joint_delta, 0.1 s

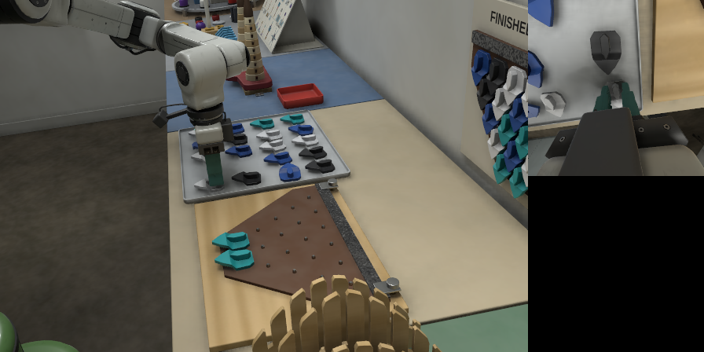R joints -66 69 108 126 -62 -88 -62, 650 -7 829, -1 0 -100, -2 -100 0, 23. Torso joints 436. Base. Camera 627 -957 1334, 11 87 -48, 98 -18 -10

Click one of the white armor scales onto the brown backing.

R499496505495506504501477 B500500500
